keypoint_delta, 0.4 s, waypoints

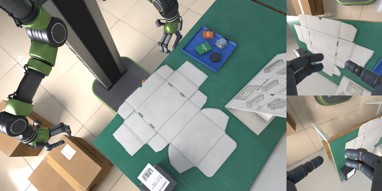R -419 722 62, 56 83 7, 63 -47 62, 43, tips 0 -31 129, 12 29 131, -12 29 131. L 56 674 446, -8 83 -55, 63 47 62, 42, tips 0 30 130, 12 -29 130, -12 -29 130. Base. Camera 846, -10 94 32, 99 11 0

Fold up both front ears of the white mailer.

R500583500497503498503498503t500500500i500501500m500501500 L500583500t500501499i500500500m500500500 B500500500
